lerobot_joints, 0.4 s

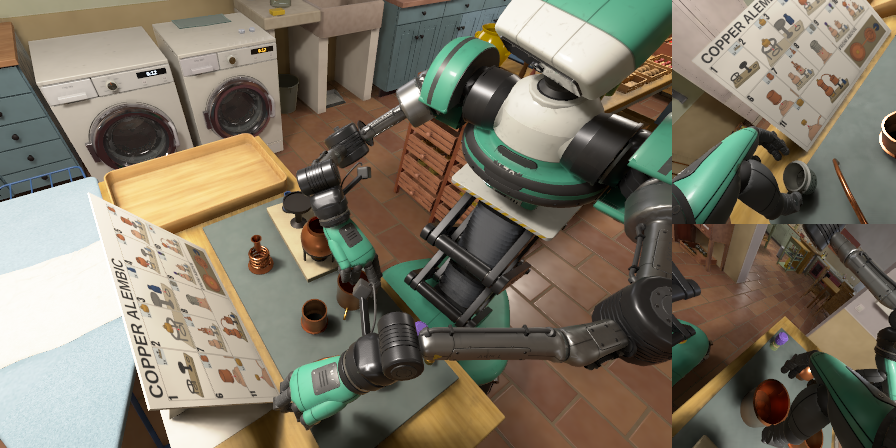R joints 55 32 -34 103 79 -91 -43, 493 -81 105, 0 0 -100, 0 100 0, 78, tips 15 0 125, 24 94 126, 6 94 126, -10 40 66, -21 39 59. L joints 94 22 -85 64 73 -51 14, 705 43 87, 0 -1 -100, -87 50 0, 54, tips 15 -12 125, 24 -81 125, 6 -81 125, -10 -40 66, -21 -39 59. Torso joints 156. Camera 818 180 694, -48 -49 -73, -75 66 5
{"right_j1.pos": 54.6, "right_j2.pos": 32.4, "right_j3.pos": -33.9, "right_j4.pos": 103.0, "right_j5.pos": 79.0, "right_j6.pos": -90.5, "right_j7.pos": -42.8, "right_grip.pos": 82, "right_thumb_x.pos": 14.9, "right_thumb_y.pos": 0.3, "right_thumb_z.pos": 124.8, "right_index_x.pos": 23.8, "right_index_y.pos": 93.7, "right_index_z.pos": 125.7, "right_middle_x.pos": 6.1, "right_middle_y.pos": 93.9, "right_middle_z.pos": 125.7, "right_ring_x.pos": -9.9, "right_ring_y.pos": 40.1, "right_ring_z.pos": 65.9, "right_little_x.pos": -21.2, "right_little_y.pos": 39.0, "right_little_z.pos": 59.3, "left_j1.pos": 94.2, "left_j2.pos": 22.2, "left_j3.pos": -84.8, "left_j4.pos": 63.6, "left_j5.pos": 73.2, "left_j6.pos": -51.0, "left_j7.pos": 14.4, "left_grip.pos": 56, "left_thumb_x.pos": 15.3, "left_thumb_y.pos": -12.4, "left_thumb_z.pos": 124.5, "left_index_x.pos": 23.9, "left_index_y.pos": -81.1, "left_index_z.pos": 125.3, "left_middle_x.pos": 6.4, "left_middle_y.pos": -81.0, "left_middle_z.pos": 124.8, "left_ring_x.pos": -9.7, "left_ring_y.pos": -40.3, "left_ring_z.pos": 65.7, "left_little_x.pos": -20.9, "left_little_y.pos": -38.6, "left_little_z.pos": 59.3, "t1.pos": 156.3}

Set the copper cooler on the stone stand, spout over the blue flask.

{"right_j1.pos": 53.3, "right_j2.pos": 32.5, "right_j3.pos": -34.3, "right_j4.pos": 102.5, "right_j5.pos": 78.5, "right_j6.pos": -89.4, "right_j7.pos": -44.5, "right_grip.pos": 82, "right_thumb_x.pos": 15.0, "right_thumb_y.pos": 0.4, "right_thumb_z.pos": 124.8, "right_index_x.pos": 23.7, "right_index_y.pos": 93.9, "right_index_z.pos": 125.7, "right_middle_x.pos": 6.0, "right_middle_y.pos": 94.1, "right_middle_z.pos": 125.7, "right_ring_x.pos": -9.9, "right_ring_y.pos": 40.2, "right_ring_z.pos": 66.0, "right_little_x.pos": -21.0, "right_little_y.pos": 38.9, "right_little_z.pos": 59.3, "left_j1.pos": 94.2, "left_j2.pos": 22.2, "left_j3.pos": -84.8, "left_j4.pos": 63.6, "left_j5.pos": 73.2, "left_j6.pos": -51.0, "left_j7.pos": 14.4, "left_grip.pos": 56, "left_thumb_x.pos": 15.4, "left_thumb_y.pos": -12.4, "left_thumb_z.pos": 124.6, "left_index_x.pos": 23.8, "left_index_y.pos": -81.3, "left_index_z.pos": 125.3, "left_middle_x.pos": 6.1, "left_middle_y.pos": -81.6, "left_middle_z.pos": 125.1, "left_ring_x.pos": -9.8, "left_ring_y.pos": -40.6, "left_ring_z.pos": 66.4, "left_little_x.pos": -20.6, "left_little_y.pos": -38.6, "left_little_z.pos": 59.3, "t1.pos": 156.3}
